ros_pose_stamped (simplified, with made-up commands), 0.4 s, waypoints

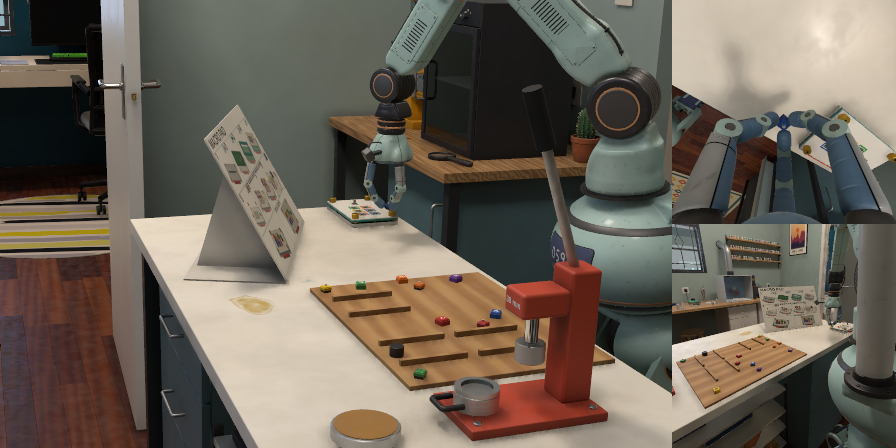R 308 -333 78, 0 1 -100, 13 -99 -1, 15, tips 0 -15 146, 13 7 147, -14 8 146. Base. Camera 1094 1587 590, -32 -91 -26, -95 32 2
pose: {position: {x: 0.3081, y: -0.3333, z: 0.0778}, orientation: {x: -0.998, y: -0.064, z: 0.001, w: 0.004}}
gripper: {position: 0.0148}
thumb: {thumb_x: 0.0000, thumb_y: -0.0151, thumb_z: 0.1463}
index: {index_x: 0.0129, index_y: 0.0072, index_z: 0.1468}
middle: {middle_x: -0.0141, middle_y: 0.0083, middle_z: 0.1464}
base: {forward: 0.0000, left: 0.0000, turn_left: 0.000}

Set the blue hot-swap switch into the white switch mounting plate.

pose: {position: {x: 0.2938, y: -0.4323, z: 0.0729}, orientation: {x: -0.994, y: -0.111, z: 0.003, w: 0.002}}
gripper: {position: 0.0014}
thumb: {thumb_x: 0.0000, thumb_y: -0.0125, thumb_z: 0.1451}
index: {index_x: 0.0085, index_y: 0.0050, index_z: 0.1446}
middle: {middle_x: -0.0103, middle_y: 0.0064, middle_z: 0.1447}
base: {forward: 0.0001, left: 0.0000, turn_left: 0.000}
